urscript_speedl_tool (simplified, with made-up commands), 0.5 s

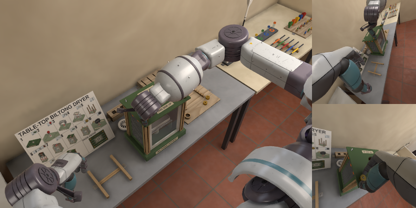R -48 942 743, 1 100 0, 7 0 100, 13, tips 21 34 153, 24 79 155, 9 56 87. L -253 803 372, 0 100 0, -8 0 -100, 77, tips 21 -9 154, 30 -106 155, 6 -107 154. Base. Camera 1241, 0 75 66, 100 0 0

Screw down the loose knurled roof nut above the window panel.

right: speedl(in_tool([0.000, 0.000, 0.002, 0.00, 0.00, 0.00]), a=5)
right: rq_move(251)
right: set_thumb([-0.036, 0.020, 0.001])
right: set_index([0.036, -0.021, 0.001])
right: set_middle([0.000, 0.000, 0.000])
left: speedl(in_tool([0.000, 0.000, 0.000, 0.00, 0.00, 0.00]), a=5)
left: rq_move(91)
left: set_thumb([0.000, 0.000, 0.000])
left: set_index([0.000, 0.000, 0.000])
left: set_middle([0.000, 0.000, 0.000])
set_base([0.000, 0.000, 0.000])
